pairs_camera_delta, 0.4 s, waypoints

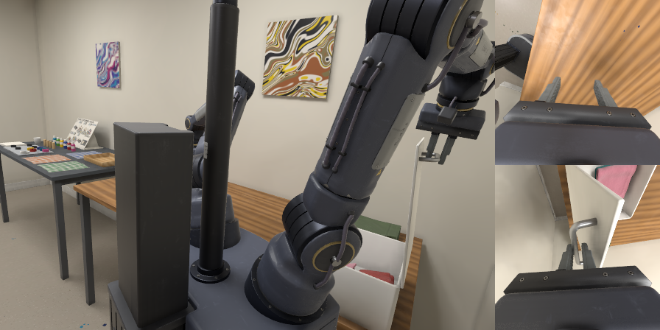R 447 -19 641, 10 81 58, -80 -28 53, 16. L -223 39 1202, 0 98 21, 20 -21 96, 65. Base. Camera 550, 8 -97 -23

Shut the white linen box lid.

R: position x=-38 y=-6 z=+26 rotation rx=-4.0 ry=+0.6 rz=-3.7 | L: position x=+0 y=+0 z=+0 rotation rx=-0.3 ry=+0.0 rz=+0.2 | base forward=+0 left=-1 turn_left=+0.0
